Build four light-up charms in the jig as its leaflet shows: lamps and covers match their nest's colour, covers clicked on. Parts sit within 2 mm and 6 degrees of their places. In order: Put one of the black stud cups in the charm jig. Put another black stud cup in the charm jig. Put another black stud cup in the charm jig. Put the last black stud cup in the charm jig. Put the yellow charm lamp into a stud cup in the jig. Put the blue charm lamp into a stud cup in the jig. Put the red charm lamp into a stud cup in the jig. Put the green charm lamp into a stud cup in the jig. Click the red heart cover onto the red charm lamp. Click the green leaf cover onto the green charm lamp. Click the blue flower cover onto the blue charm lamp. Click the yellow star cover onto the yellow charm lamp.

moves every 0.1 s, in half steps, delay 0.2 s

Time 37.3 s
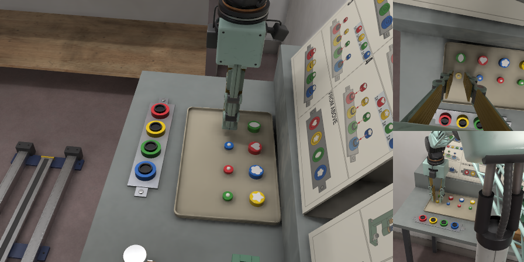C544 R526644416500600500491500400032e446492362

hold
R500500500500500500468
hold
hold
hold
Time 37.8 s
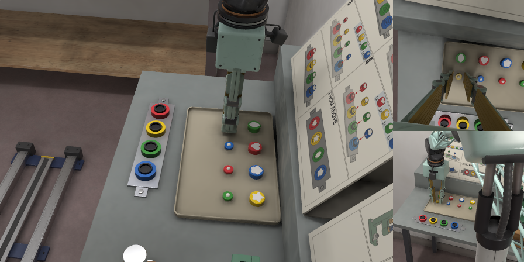C544 R526646416500600500491500400032e447493362

hold
hold
hold
hold
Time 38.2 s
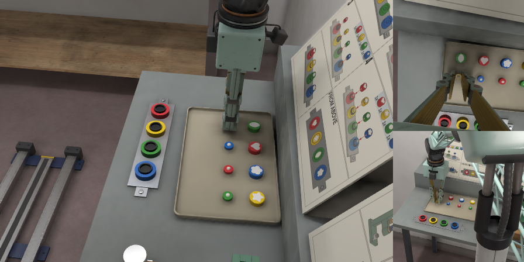C544 R526646417500600500491500400018e447493362

R500482500
R496466498
R486458498
R471466497
R450476494
R436482493
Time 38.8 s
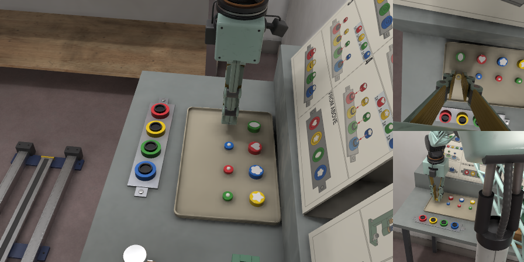C544 R525640416500600500491500400018e445489361

R421490491
R415496490
R411498491
R415500490498500504500
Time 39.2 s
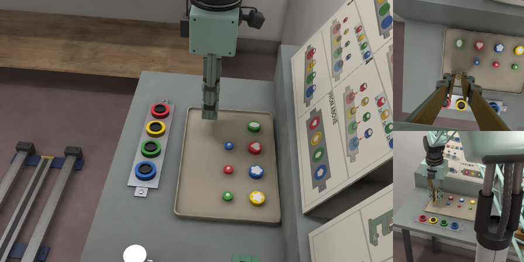C544 R513636414501600500491500400018e437477361

R421502491
R433504494
R448508493
R465510496
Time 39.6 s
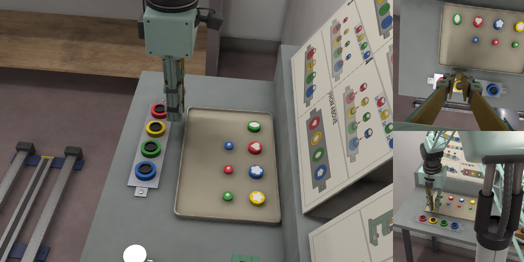C544 R495636412502600501491501400018e429467361

R479510498
R489512500
R496506500
hold
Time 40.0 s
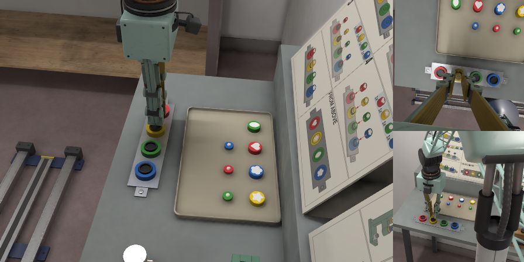C544 R486638411501600500491500400018e426465362

hold
hold
R500512500
R500520500
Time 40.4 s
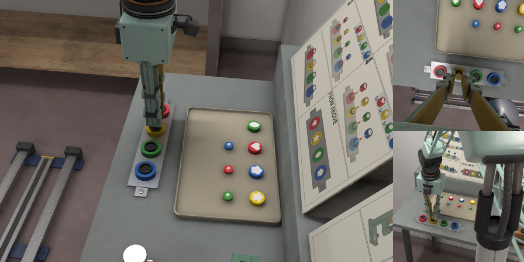C544 R486639411500600500491500400018e426465362

R500520500
R500512500500500500513
hold
hold
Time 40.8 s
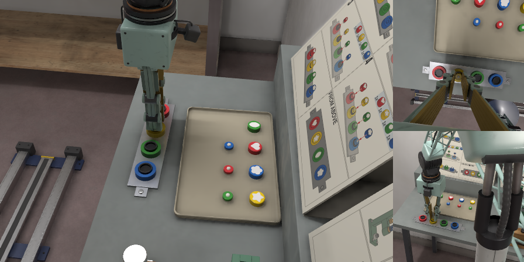C544 R486642411500600500491499400018e427467363

hold
hold
hold
R500488500
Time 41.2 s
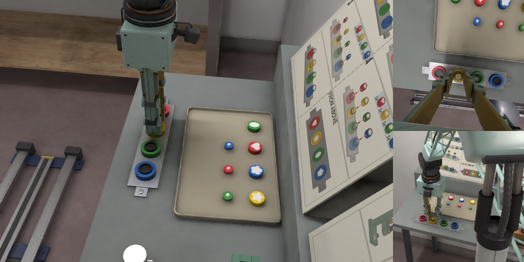C544 R486643411500600500491500400032e428467363

R502476501
R512470497
R527476492
R548484483
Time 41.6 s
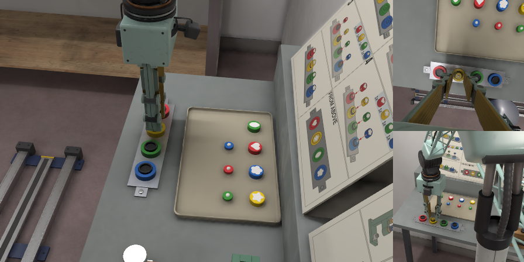C544 R486639411500600500491500400032e427466363

R565490480
R577496476
R582500476
R584502475501500498500
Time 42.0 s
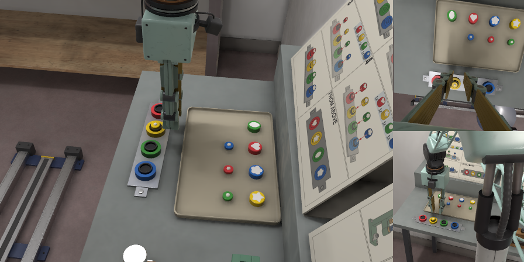C544 R497636408499600500491500400032e430467359

R584504475
R575508475
R565512480
R550516484
